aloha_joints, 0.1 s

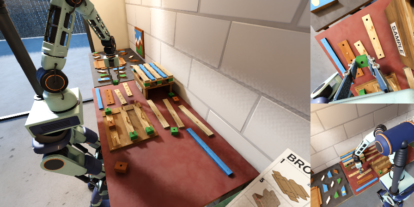R joints -19 24 28 119 -16 40 -22, 335 279 120, 0 1 -100, 98 -19 0, 35. Torso joints 352. Base. Camera 222 -754 630, 31 75 -59, 92 -39 -1
[-0.326, 0.417, 0.481, 2.078, -0.288, 0.705, -0.387, 0.25, 0.352, 0.000, 0.000, 0.000]

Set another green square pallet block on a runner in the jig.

[-0.185, 0.341, 0.503, 2.190, -0.256, 0.675, -0.566, 0.00, 0.352, 0.000, 0.000, 0.000]
